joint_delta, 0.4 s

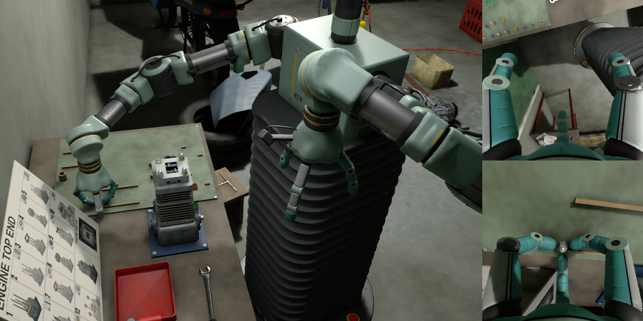R joints 74 23 -92 49 -122 89 42, 629 -239 3, 0 0 -100, -75 66 0, 25, tips 0 -20 132, 18 10 132, -18 10 133. L joints 126 63 -91 122 -109 136 -76, 339 302 386, 0 0 -100, 0 -100 0, 142, tips 0 82 147, 71 -41 147, -71 -41 147. Torso joints 376. Base. Camera 790 778 971, -41 -66 -63, -86 51 3

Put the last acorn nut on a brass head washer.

R497498501495500496499493t500505500i496497500m504498500 B500500500
